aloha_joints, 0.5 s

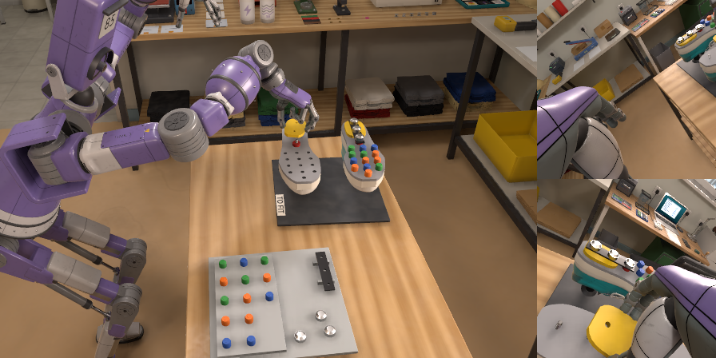R joints 136 12 -79 66 60 -93 66, 675 -35 198, -1 0 -100, 96 -28 -1, 52, tips 15 12 124, 24 79 125, 6 78 125, -10 41 57. L joints 158 70 -65 104 94 -111 35, 421 330 358, 0 0 -100, -100 0 0, 96, tips 15 12 123, 21 -106 124, 4 -106 125, -13 -107 122. Torso joints 296. Base. Camera 494 -1205 911, 7 79 -60, 100 -10 -1
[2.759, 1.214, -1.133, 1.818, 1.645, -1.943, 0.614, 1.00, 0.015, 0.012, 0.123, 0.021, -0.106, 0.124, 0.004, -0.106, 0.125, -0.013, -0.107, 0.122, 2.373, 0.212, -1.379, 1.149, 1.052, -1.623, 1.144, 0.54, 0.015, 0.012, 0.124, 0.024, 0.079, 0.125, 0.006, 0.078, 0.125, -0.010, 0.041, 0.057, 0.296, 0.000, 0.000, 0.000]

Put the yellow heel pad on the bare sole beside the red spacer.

[2.758, 1.215, -1.133, 1.819, 1.645, -1.942, 0.614, 1.00, 0.015, 0.012, 0.123, 0.021, -0.106, 0.124, 0.004, -0.106, 0.125, -0.013, -0.107, 0.122, 2.331, 0.137, -1.354, 1.086, 1.056, -1.493, 0.972, 0.39, 0.015, 0.020, 0.124, 0.023, 0.075, 0.125, 0.006, 0.074, 0.124, -0.010, 0.041, 0.057, 0.296, 0.000, 0.000, 0.000]
